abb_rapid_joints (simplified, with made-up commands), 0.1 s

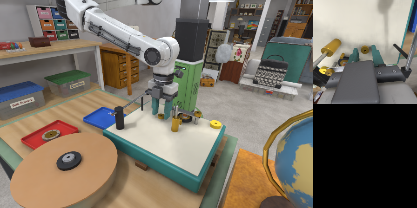R joints 2 81 -114 106 -106 70 -80, 572 300 892, 0 0 -100, 14 -99 0, 40. Torso joints 507. Base. Camera 981 618 1208, -67 -57 -47, -66 75 4
MoveAbsJ [2.4,81.4,-113.8,106.4,-106.0,70.1,-79.6], v10, fine, tool0;
g_MoveTo 40.4;
Set_torso [507.3];
Set_base [0.0,0.0,0.0];

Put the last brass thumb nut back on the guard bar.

MoveAbsJ [2.2,80.8,-114.5,105.8,-106.6,69.6,-79.6], v60, fine, tool0;
